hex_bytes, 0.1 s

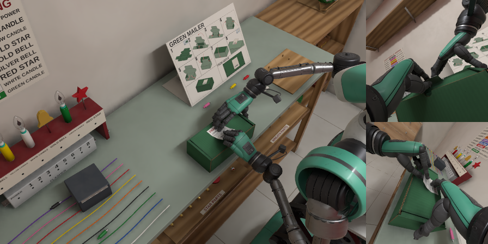R 192 1073 891, -17 98 -13, -81 -21 -55, 96, tips 14 -27 114, 21 121 114, 4 124 115, -12 122 112, -28 117 92. L 159 1040 816, -60 44 67, 39 89 -23, 0, tips 15 -40 125, 17 -52 126, 6 -44 67, -10 -42 59, -21 -41 54. Base. Camera 1142, 0 76 64, 100 0 0

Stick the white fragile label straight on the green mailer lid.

800800800800800800000800800800800800800800800800800800800800800800800800800800800800FFF800800800800800800800800800800800800800800800800800800
